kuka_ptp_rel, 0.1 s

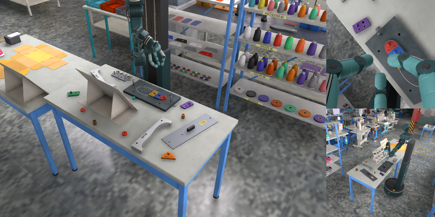R joints -49 26 140 54 -112 161, 220 351 307, -6 35 -94, 38 -86 -34, 27, tips 0 -22 152, 18 11 152, -19 11 152. Torso joints 762. Base. Camera 1379 1458 1204, -58 -53 -62, -67 74 -1

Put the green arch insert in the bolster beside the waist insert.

PTP_REL {A1 4.05, A2 0.94, A3 0.45, A4 1.01, A5 0.05, A6 1.89}
GRIP(27.0)
